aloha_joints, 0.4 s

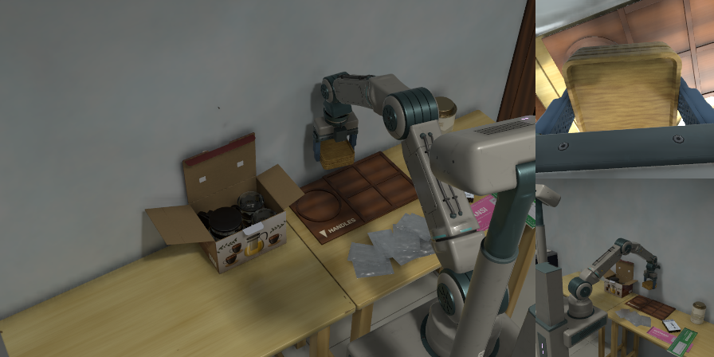R joints 11 51 5 71 -4 58 7, 693 -94 916, 1 0 -100, -22 -98 0, 90. Torso joints 527. Base. Camera -489 733 2214, 64 -33 -70, -49 -87 -3
[0.193, 0.885, 0.080, 1.234, -0.073, 1.011, 0.117, 0.82, 0.527, 0.000, 0.000, 0.000]

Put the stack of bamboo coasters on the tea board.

[0.287, 0.997, 0.123, 1.162, -0.120, 0.960, -0.149, 0.73, 0.527, 0.000, 0.000, 0.000]
